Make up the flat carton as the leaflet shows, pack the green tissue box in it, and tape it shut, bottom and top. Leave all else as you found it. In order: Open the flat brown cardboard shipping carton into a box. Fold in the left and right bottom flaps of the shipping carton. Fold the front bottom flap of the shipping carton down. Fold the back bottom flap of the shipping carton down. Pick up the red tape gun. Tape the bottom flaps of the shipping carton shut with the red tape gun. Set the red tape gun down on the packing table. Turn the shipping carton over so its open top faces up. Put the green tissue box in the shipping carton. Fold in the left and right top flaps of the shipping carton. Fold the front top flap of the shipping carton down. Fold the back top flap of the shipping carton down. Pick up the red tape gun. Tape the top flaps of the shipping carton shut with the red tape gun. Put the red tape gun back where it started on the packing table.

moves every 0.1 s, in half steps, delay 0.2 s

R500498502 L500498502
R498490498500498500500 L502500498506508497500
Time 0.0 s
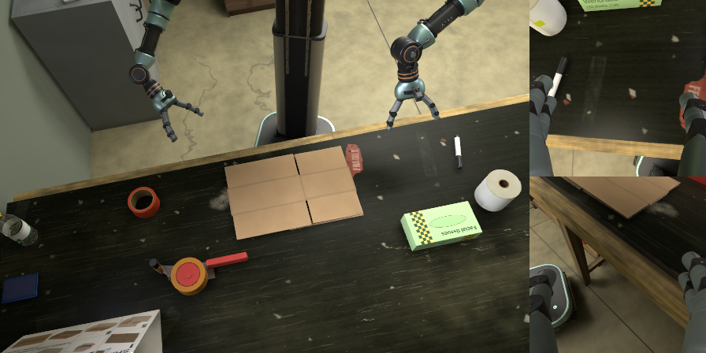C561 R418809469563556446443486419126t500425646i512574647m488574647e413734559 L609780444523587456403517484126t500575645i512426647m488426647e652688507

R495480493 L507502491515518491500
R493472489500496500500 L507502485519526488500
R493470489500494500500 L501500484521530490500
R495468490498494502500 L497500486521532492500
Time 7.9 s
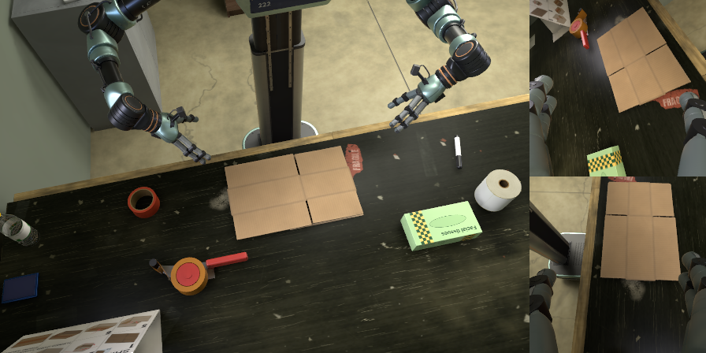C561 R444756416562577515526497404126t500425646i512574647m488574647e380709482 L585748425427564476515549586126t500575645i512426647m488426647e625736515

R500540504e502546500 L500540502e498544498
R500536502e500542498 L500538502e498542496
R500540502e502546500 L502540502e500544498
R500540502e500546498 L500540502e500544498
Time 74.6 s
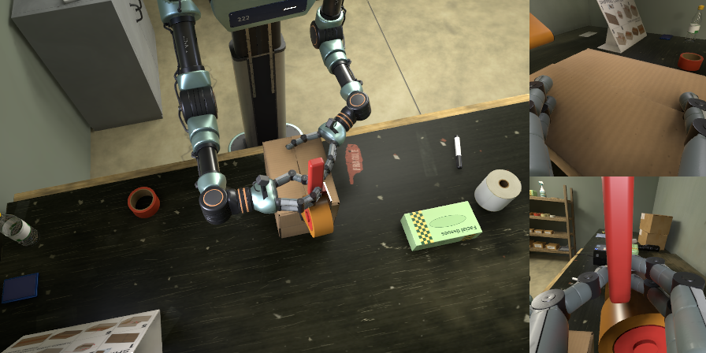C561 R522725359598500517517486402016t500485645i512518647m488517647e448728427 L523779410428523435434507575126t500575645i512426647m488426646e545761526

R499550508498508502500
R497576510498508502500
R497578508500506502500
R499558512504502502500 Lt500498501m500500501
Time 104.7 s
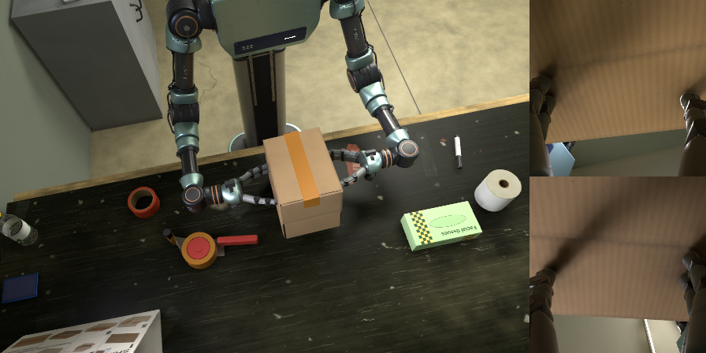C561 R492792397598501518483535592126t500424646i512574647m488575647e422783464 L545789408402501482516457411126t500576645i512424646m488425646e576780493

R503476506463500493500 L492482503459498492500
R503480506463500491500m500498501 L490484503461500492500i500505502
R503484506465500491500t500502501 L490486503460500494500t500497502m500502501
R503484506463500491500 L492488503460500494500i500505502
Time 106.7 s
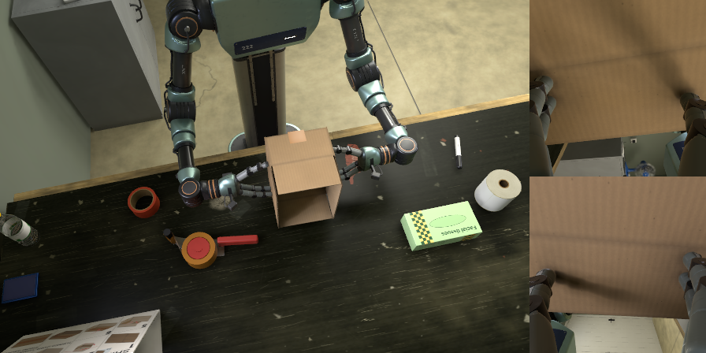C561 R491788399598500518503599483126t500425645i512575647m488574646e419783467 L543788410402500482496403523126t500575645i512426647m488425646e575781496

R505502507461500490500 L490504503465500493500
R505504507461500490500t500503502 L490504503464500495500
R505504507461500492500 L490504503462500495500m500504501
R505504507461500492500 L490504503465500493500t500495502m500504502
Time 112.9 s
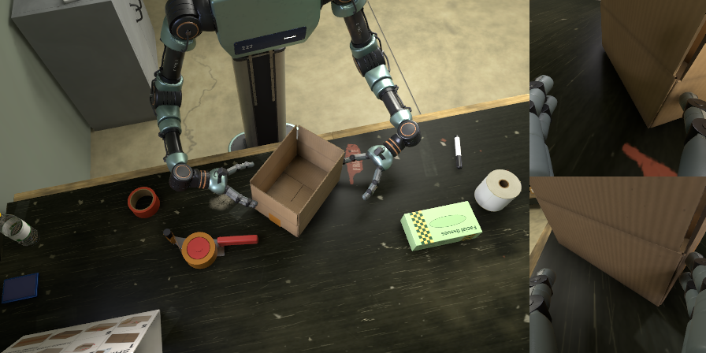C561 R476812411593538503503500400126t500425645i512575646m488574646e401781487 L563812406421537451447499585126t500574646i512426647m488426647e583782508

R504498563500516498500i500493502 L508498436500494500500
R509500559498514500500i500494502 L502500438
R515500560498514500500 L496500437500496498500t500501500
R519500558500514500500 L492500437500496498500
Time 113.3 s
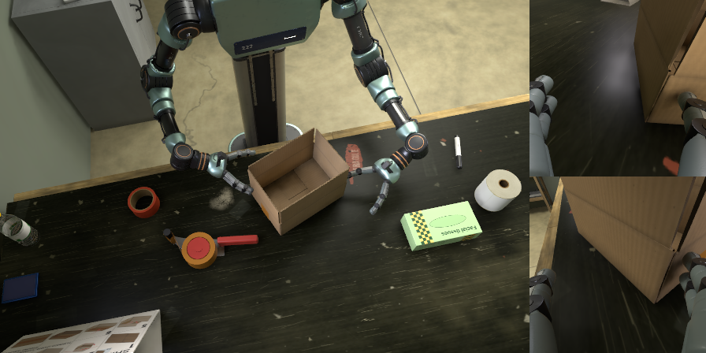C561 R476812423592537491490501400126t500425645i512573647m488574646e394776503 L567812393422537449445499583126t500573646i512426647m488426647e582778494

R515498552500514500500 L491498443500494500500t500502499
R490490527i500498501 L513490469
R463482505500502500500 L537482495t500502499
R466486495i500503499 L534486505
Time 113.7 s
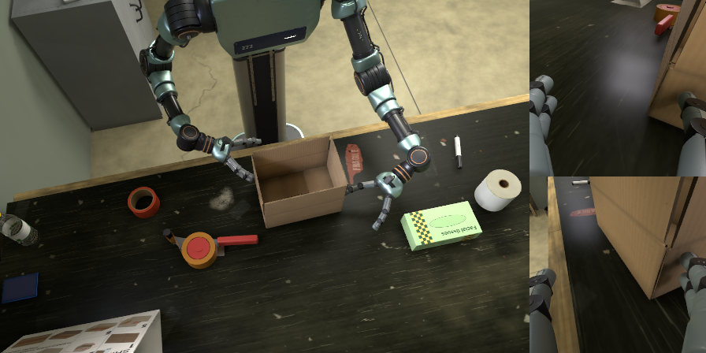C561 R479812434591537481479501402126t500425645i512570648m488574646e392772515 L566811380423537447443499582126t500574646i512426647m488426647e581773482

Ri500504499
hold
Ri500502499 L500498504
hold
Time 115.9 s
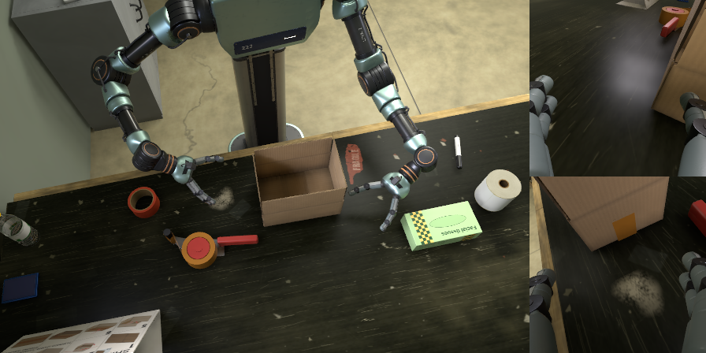C561 R444801403575565495477519405126t500425646i512574647m488574646e368749478 L571809380424537447442499582126t500576645i512426647m488426647e583772483

R419476438510522525500
R419476442510524523500
R417476442508526523500
R417476442506528521500
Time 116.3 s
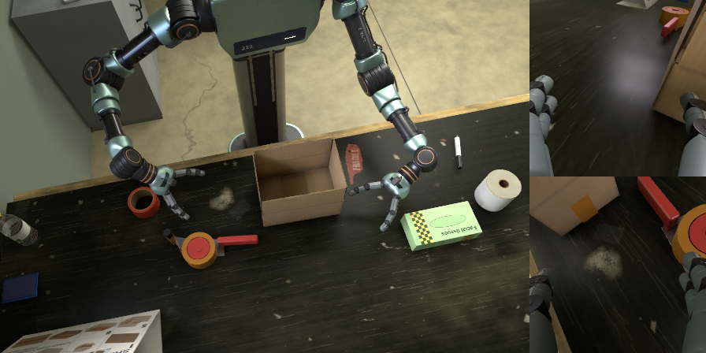C561 R426796389562578491460522411126t500425646i512574647m488574646e367742471 L571809380424537447442499582126t500576645i512426647m488426647e583772483

R415474442504530518500
R417472444503532516500
R416472446499532514500
R418472446497532512500
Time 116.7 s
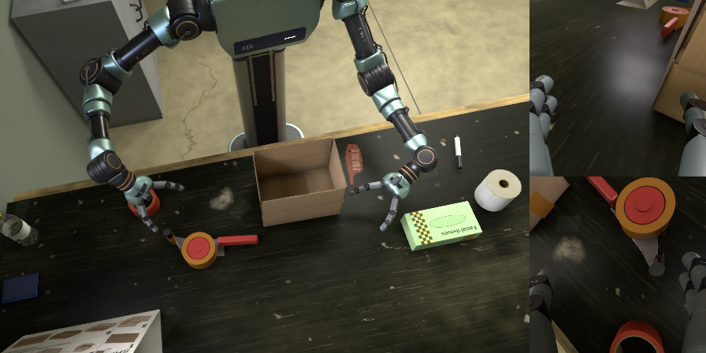C561 R408791377548586482439518423126t500425646i512574647m488574646e367740466 L571809380424537447442499582126t500576645i512426647m488426647e583772483

R416472446493534511500
R418474446489532509500
R419476444485532507500
R417478442484532505500
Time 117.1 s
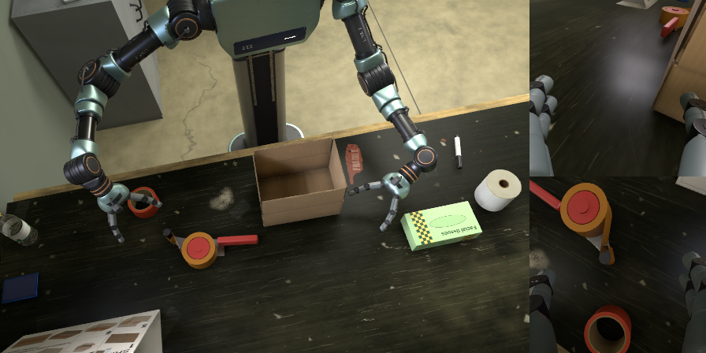C561 R390786365536588469422511439126t500425646i512574647m488574646e367737463 L571809380424537447442499582126t500576645i512426647m488426647e583772483

R419482444482530504500
R422484449480528504500
R451490467486518503500
hold
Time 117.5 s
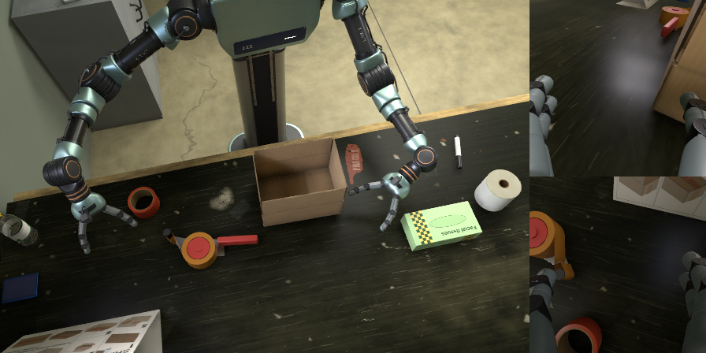C561 R372783352525584452410502457126t500425646i512574647m488574646e369738459 L571809380424537447442499582126t500576645i512426647m488426647e583772483

hold
hold
R502496504
hold
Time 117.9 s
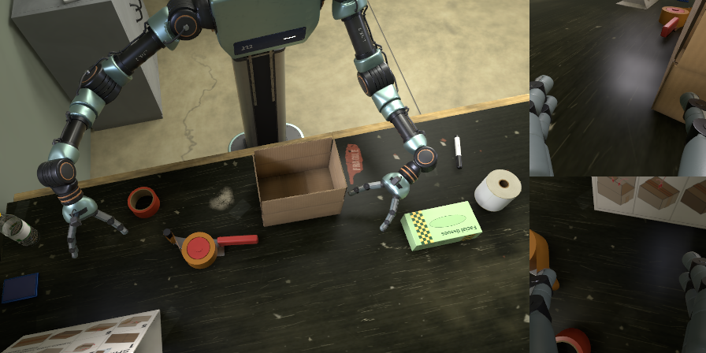C561 R369782350523583449409501459126t500425646i512574647m488574646e369738459 L571809380424537447442499582126t500576645i512426647m488426647e583772483

R502496504 L502498502
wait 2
R504496504
hold
R502496504 L502498504
B499501503
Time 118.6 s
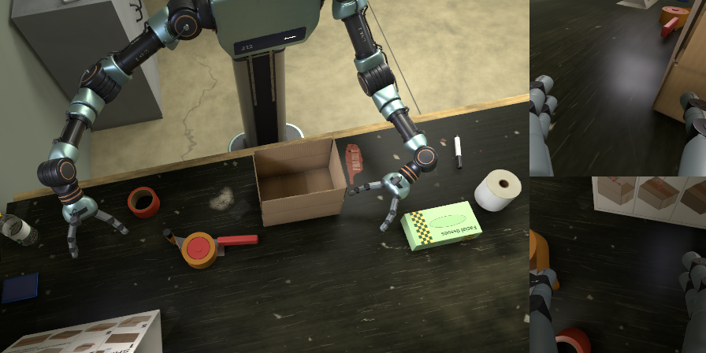C561 R370782350523583449409500459126t500425646i512574647m488574646e369738459 L571809380424537447442499582126t500576645i512426647m488426647e584772483

B496502512
B491504524
B487507537
L503496506 B483509549
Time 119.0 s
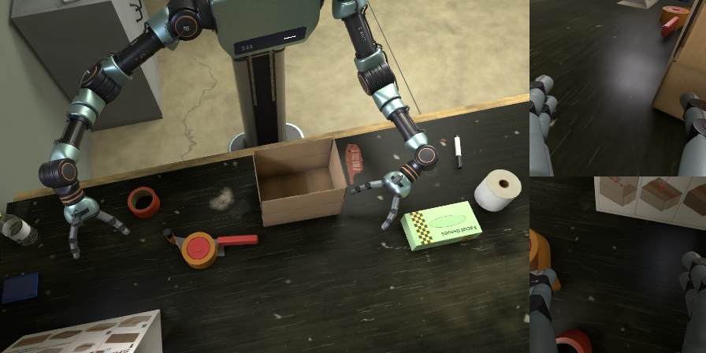C561 R374782348525583450410501457126t500425646i512574647m488574646e371737457 L575810383425537445441499580126t500576645i512426647m488426647e585772488

B479510559
B476511567
B475513573
B473513577
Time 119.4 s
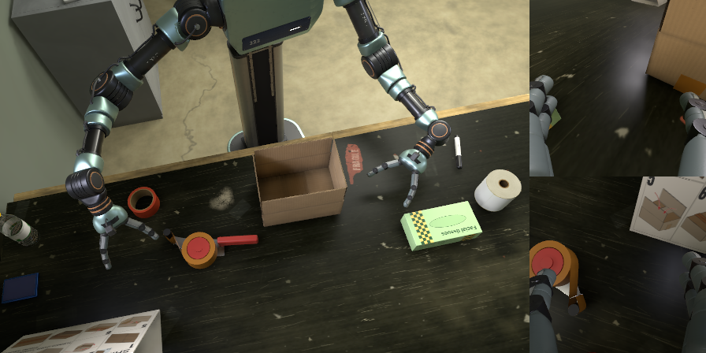C561 R404782342532583454417500444126t500425646i512574647m488574646e386737447 L597810407434537434429499570126t500576645i512426647m488426647e592772514

B472513578
B473512577
B475512574
B477511567
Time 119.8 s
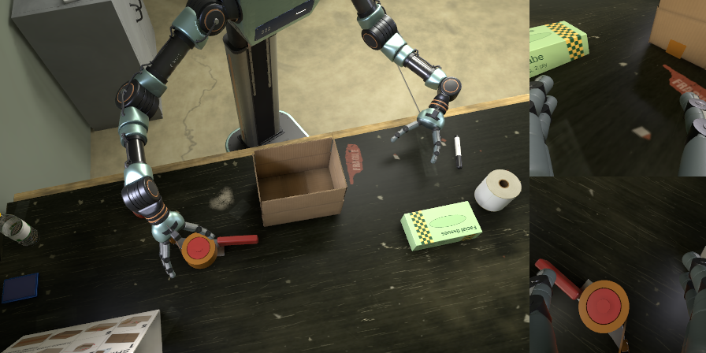C561 R449782339541583462432500427126t500425646i512574647m488574646e408737438 L622809446451537421415499553126t500576645i512426647m488426647e593772550

B479511559
B482509549
B487507538
B492504525
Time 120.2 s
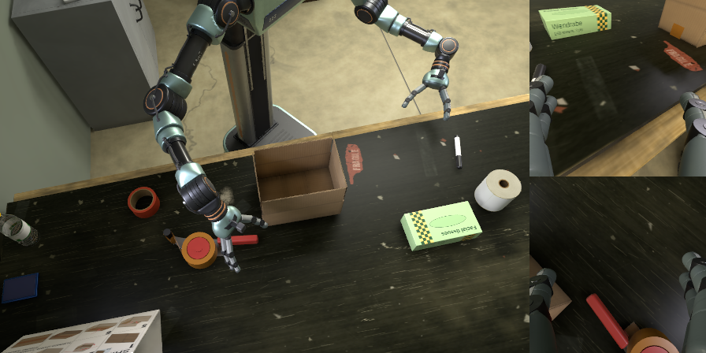C561 R486782345548583471447500415126t500425646i512574647m488574646e426738435 L636809483467537413407499536126t500576645i512426647m488426647e588772577

B496502513
B500499508
B504495515
B507491527
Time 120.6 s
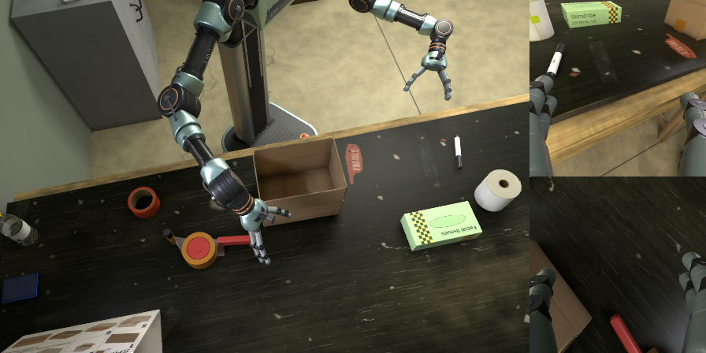C561 R498782349549583474453500412126t500425646i512574647m488574646e432738434 L639809496472537411404499529126t500576645i512426647m488426647e586772585

B509488540
B511485551
B514482562
B516481569
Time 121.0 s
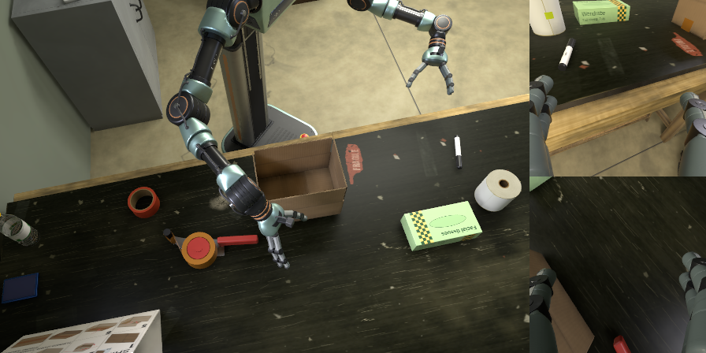C561 R517782346552583479461501408126t500425646i512574647m488574646e446738422 L644809505481537409402499521126t500576645i512426647m488426647e583772589

B517479576
B518478578
B518478578
B518479578
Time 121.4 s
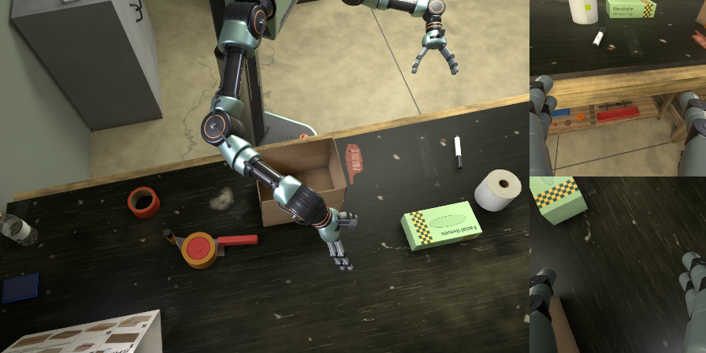C561 R561782345555583490481501402126t500425646i512574647m488574646e476738406 L653809528500537407400499500126t500576645i512426647m488426647e575772598

B517480574
B515481567
B513483558
B510486548
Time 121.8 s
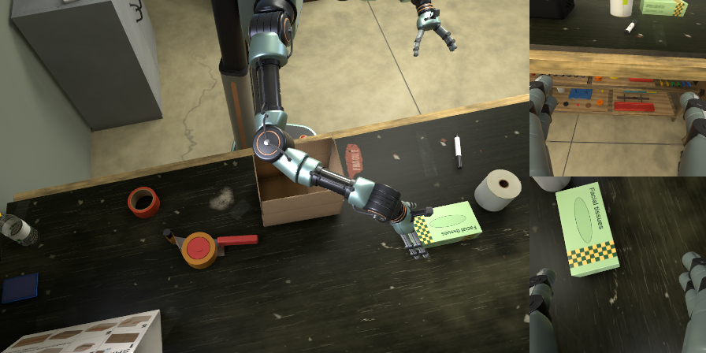C561 R607782355556583502503501400126t500425646i512574647m488574646e510737395 L656809553520537409402499478126t500576645i512426647m488426647e565772604

B508490536
B505493525
hold
hold
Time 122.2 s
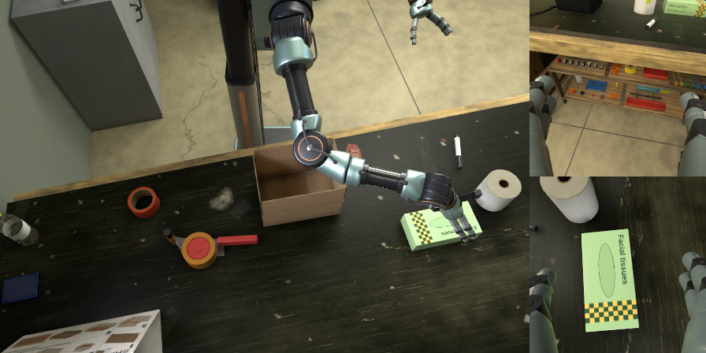C561 R632782366555583509516501401126t500425646i512574647m488574646e528737393 L655809568532537413406499466126t500576645i512426647m488426647e559772607

hold
R495536510 B500500501
R496576518500498500500
R498594520
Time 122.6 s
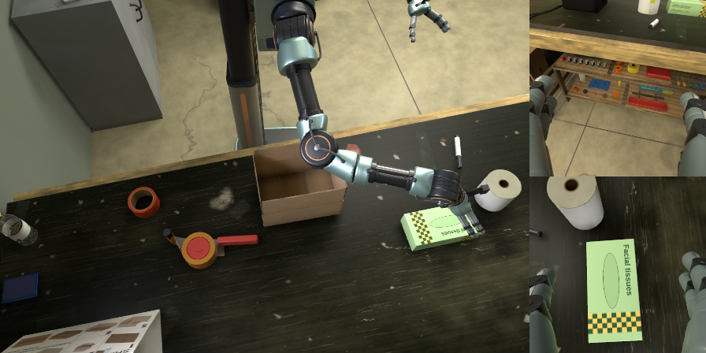C561 R634782367555583510517500401126t500425646i512574647m488574646e528739394 L655809570533537413406499465126t500576645i512426647m488426647e559772607

R496590518500498500500
R495582514
R495574510
R495562506
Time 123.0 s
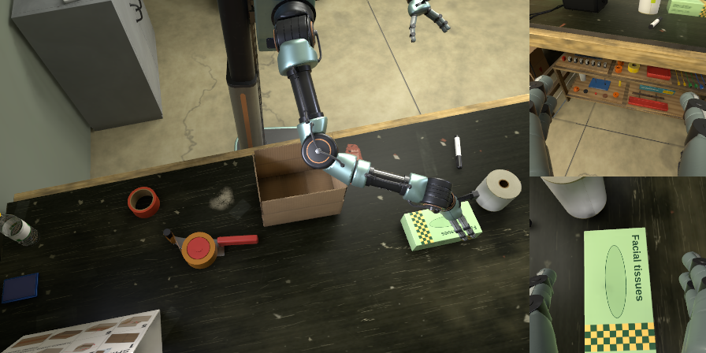C561 R634802371555583511518501402126t500425646i512574647m488574646e530749399 L655809570533537413407499464126t500576645i512426647m488426647e559772607

R498556504
R498544502
R498538502 L498498502
R498518502
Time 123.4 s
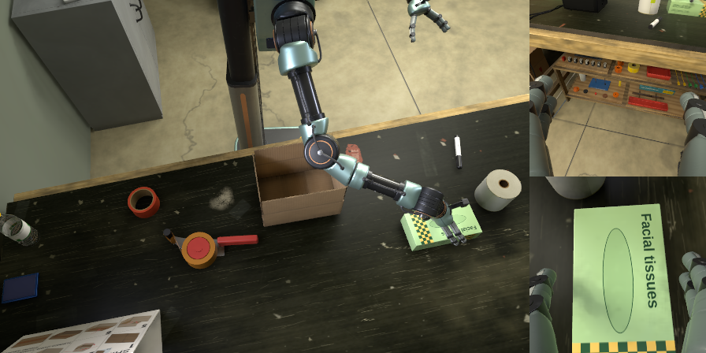C561 R634816371555583511518501402126t500425646i512574647m488574646e533754403 L655809570533537413407499464126t500576645i512426647m488426647e559772607

hold
hold
hold
hold
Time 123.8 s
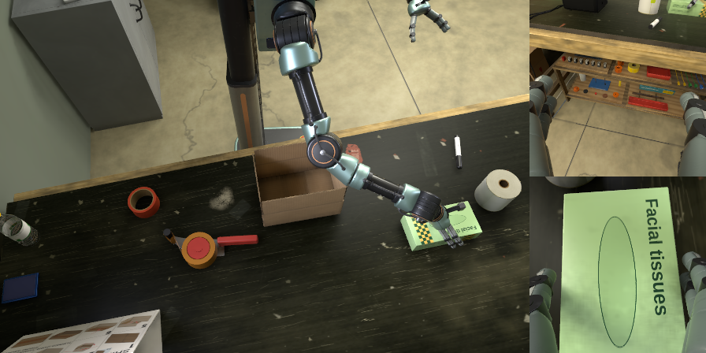C561 R634820371555583511518501402126t500425646i512574647m488574646e534756404 L655809570533537413407499465126t500576645i512426647m488426647e559772607

hold
R498496500
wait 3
Rt500505500i500495500m500495500
hold
Rt500505500i500495500m500495500
Rt500504500i500496500m500496500
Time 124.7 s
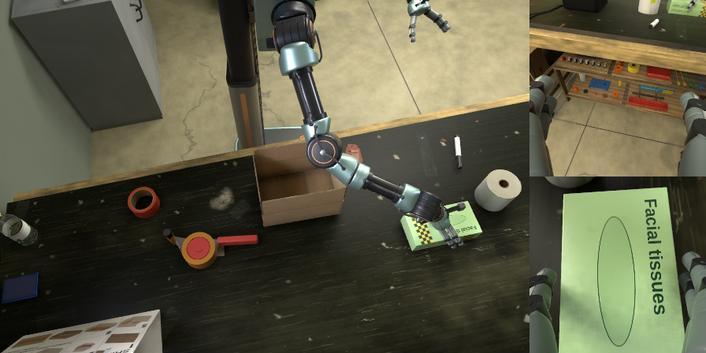C561 R634819371555583511518501402126t500428646i512571647m488571647e534755404 L655809570533537413407499465126t500576645i512426647m488426647e559772607

Ri500495500m500495500
Rt500503500i500496500m500496500
Rt500503500i500496500m500496500
Ri500496500m500496500
Rt500503500i500496500m500496500
Rt500503500i500501500m500496500
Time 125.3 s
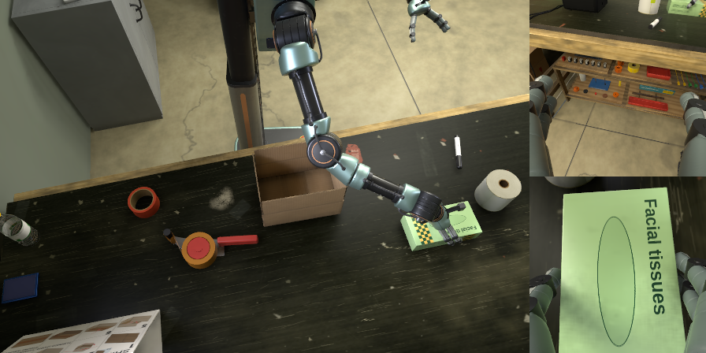C561 R634819371555583511518501402111t500435646i512563647m488563647e534755404 L655809570533537413407499465126t500576645i512426647m488426647e559772607

Rt500502500m500501500
Rt500506501i500494501m500495501
Rt500514502i500487501m500488501
Rt500521502i500482502m500481502
R498484500m500483502
R498462502t500522501i500483501m500482501
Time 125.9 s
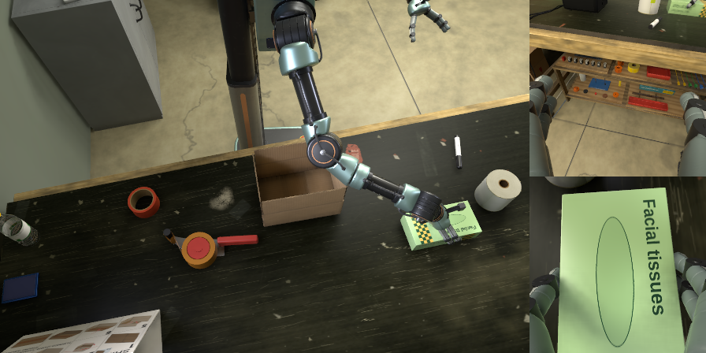C561 R634819371555583511518501402105t500438646i512560647m488560647e534755404 L655809570533537413407499465126t500576645i512426647m488426647e559772607

R498436502
R496412502
R496398502i500483501
R498386502500498500500
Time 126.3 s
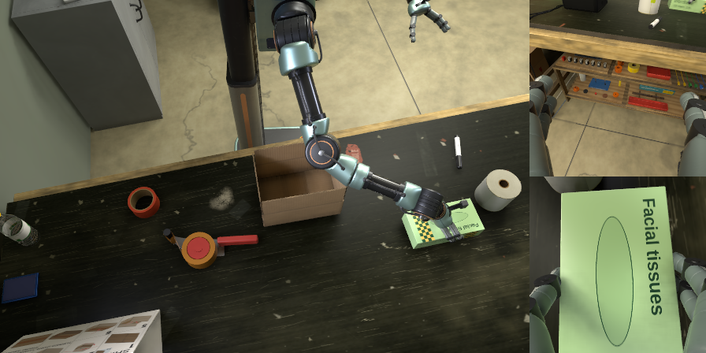C561 R634811371555583511518501402103t500439646i512559647m488559647e530751400 L655809570533537413407499465126t500576645i512426647m488426647e559772607

R498386502
R498382502
R496410504
R498450504
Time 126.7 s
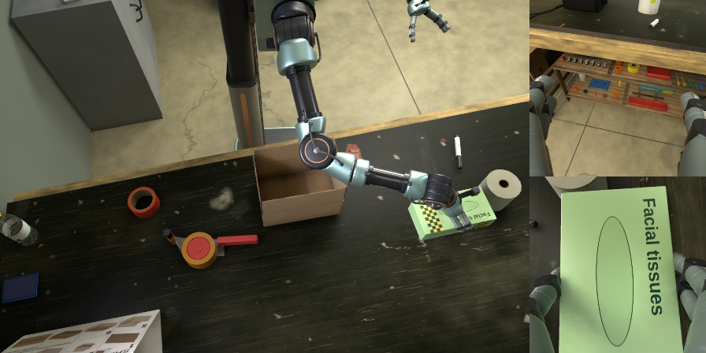C561 R634788371555583511519500402103t500439646i512559647m488559647e527738393 L655809570533537413407499465126t500576645i512426647m488426647e559772607

hold
hold
hold
R496496502
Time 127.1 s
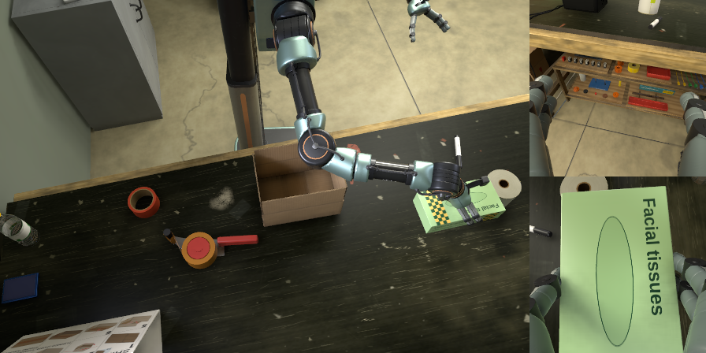C561 R634779371555583511519501402103t500439646i512559647m488559647e527735392 L655809570533537413407499465126t500576645i512426647m488426647e559772607

hold
R494494503
hold
hold
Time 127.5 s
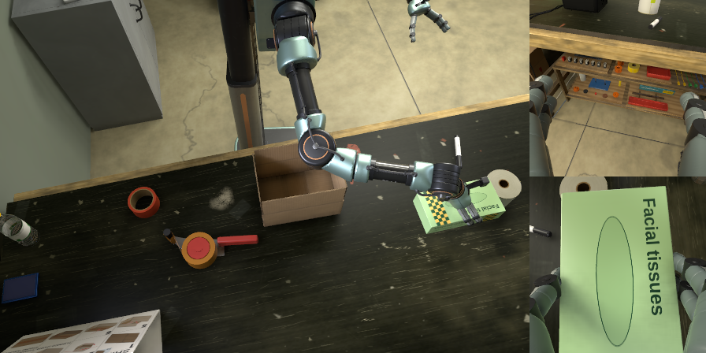C561 R634780371555583511519501402103t500439646i512559647m488559647e526735392 L655809570533537413407499465126t500576645i512426647m488426647e559772607

hold
B500501496
R496496502 B499505486
B498511471
B497517456
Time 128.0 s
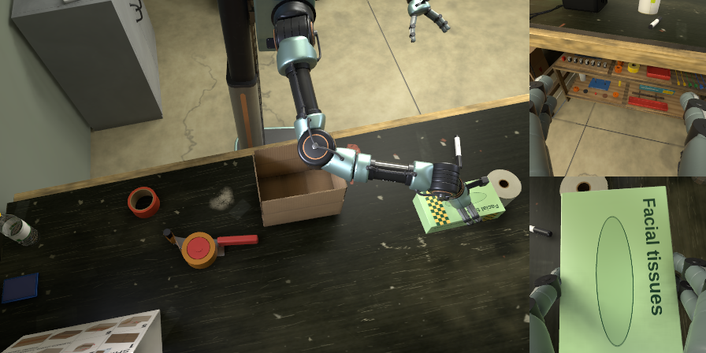C561 R633780370555583511518501402103t500439646i512559647m488559647e524735392 L656809569532537413406499465126t500576645i512426647m488426647e560772607

B496522445
B496526435
B496529428
B496530425
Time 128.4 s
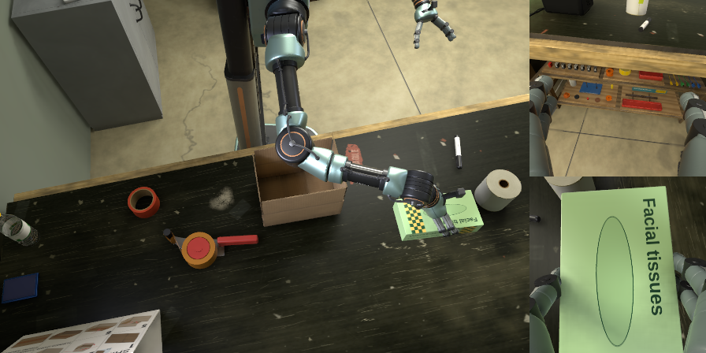C561 R609780361556583503505501400103t500439646i512559647m488559647e502734398 L659809555520537409402499478126t500576645i512426647m488426647e570772605

B496529428
B496527430
B496523439
B497519449
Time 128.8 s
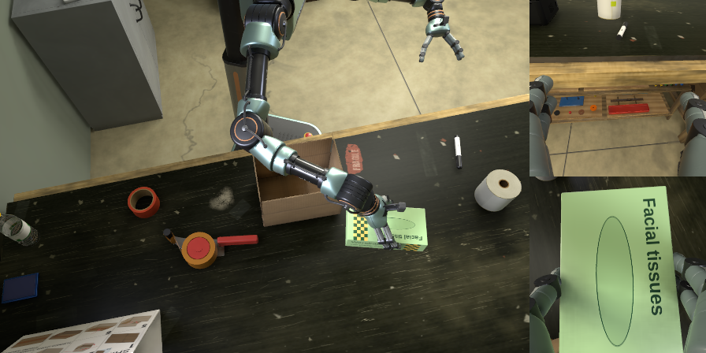C561 R570779353555583491483501401103t500439646i512559647m488559647e474735412 L660809532500537407400499500126t500576645i512426647m488426647e585772600

B498515462
B498509478
B499503489
B502499489
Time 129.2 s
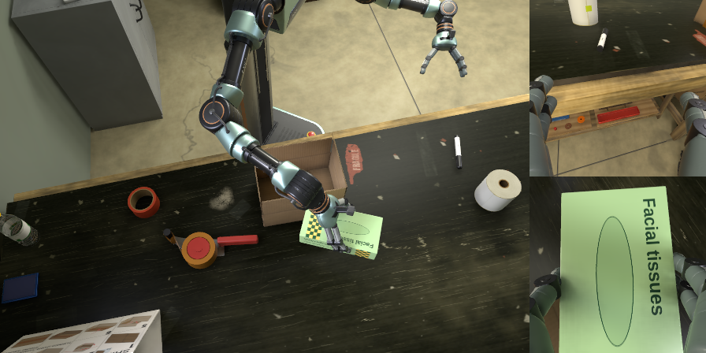C561 R544779353554583484470501405103t500439646i512559647m488559647e459735422 L658809517487537408401499513126t500576645i512426647m488426647e592772595

B505499477
B508499461
B511498447
B513497437
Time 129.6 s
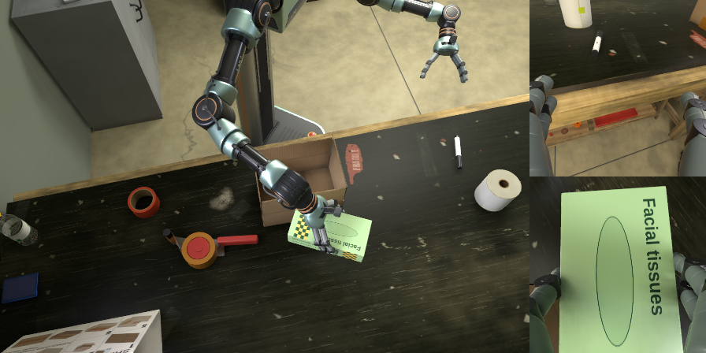C561 R535779350553583481465501406103t500439646i512559647m488559647e452735424 L657809508482537409402499519126t500576645i512426647m488426647e595772588

B514496430
B514496427
B514496427
B514497429
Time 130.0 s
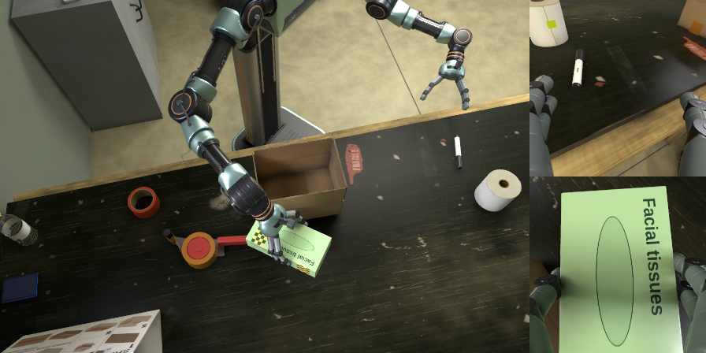C561 R500779343548583471448501415103t500439646i512559647m488559647e432735431 L650809475466537414407499537126t500576645i512426647m488426647e604772564

B512497436
B510497446
B508498459
B505499475
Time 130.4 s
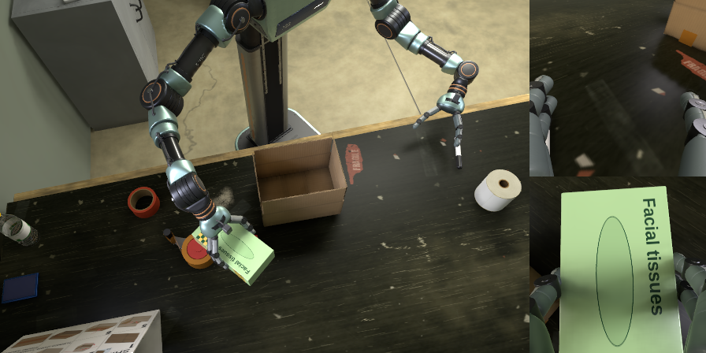C561 R462780343542583463432501427103t500439646i512559647m488559647e413734442 L635809443449537422416499554126t500576645i512426647m488426647e608772541

hold
hold
hold
hold
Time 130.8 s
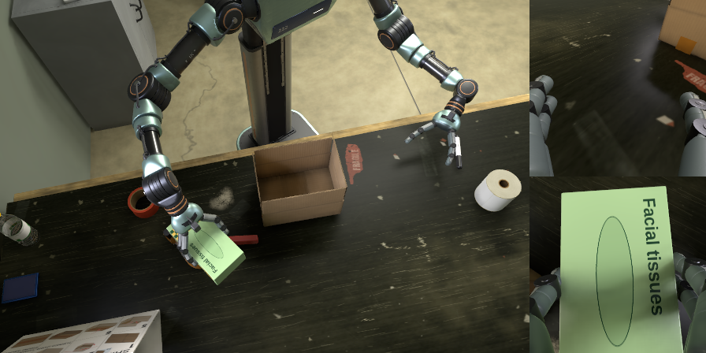C561 R450780344539583460428501431103t500439646i512559647m488559647e409734446 L629809433445537426420499559126t500576645i512426647m488426647e608772535

hold
hold
hold
hold
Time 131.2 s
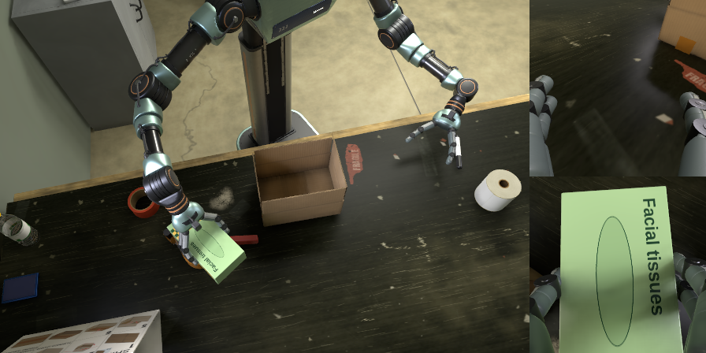C561 R450780344539583460428501431103t500439646i512559647m488559647e409735445 L629809434445537425419499559126t500576645i512426647m488426647e608772535

R507492509500498500500
R536480521502490498500 L495494512498506504500
R569466536504482498500 L492492519493510505500
R584458546506476499500 L492490523491512507500
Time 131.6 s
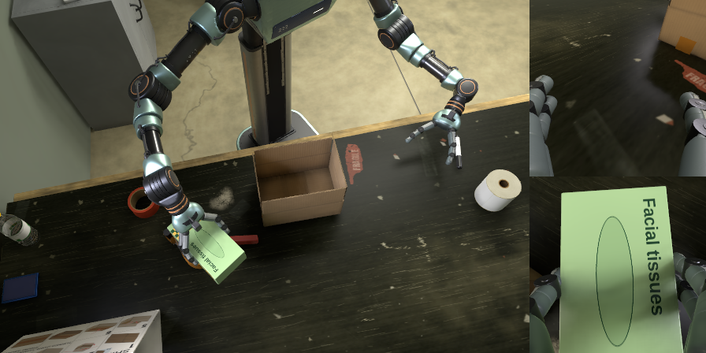C561 R452779345540583461429501430103t500439646i512559647m488559647e410735445 L629809434444537426420499560126t500576645i512426647m488426647e608772535

R586456550506474499500 L490490523491514507500
R584460554504474498500 L490488523491514507500
R581462556504474498500 L490488523491512507500
R579464559504472500500 L492486523491512507500
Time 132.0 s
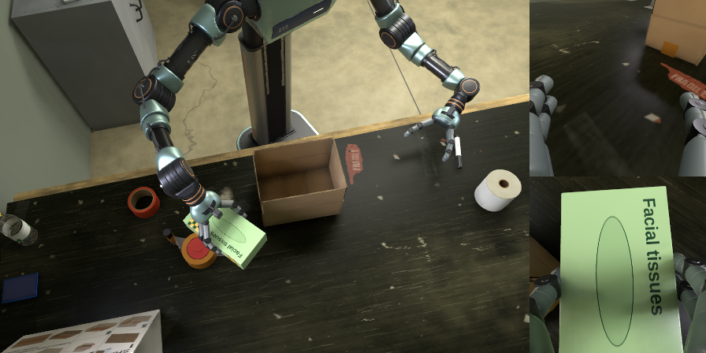C561 R469771354547584471442505419103t500439646i512559647m488559647e413738443 L627807438436530429426499567126t500576645i512426647m488426647e610771535

R579466563502472500500 L494484524489512507500
R578472567502472500500 L494484524489510507500
R576476567502472500500 L494484524489510507500
R576478569500472500500 L494484524489510507500
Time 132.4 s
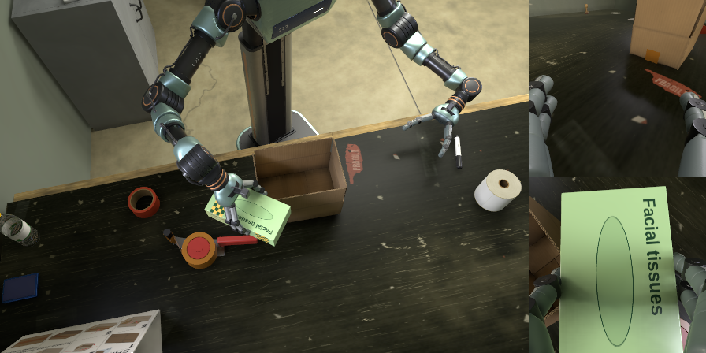C561 R487765366551584483459506409103t500439646i512559647m488559647e420744440 L625805443429521433432500573126t500576645i512426647m488426647e611770535

R574482573498472500500 L496482524487510507500
R571488577498470500500 L496482524487510509500
R569492579498468500500 L496480524487510507500
R567498580496468498500 L498480524487510507500
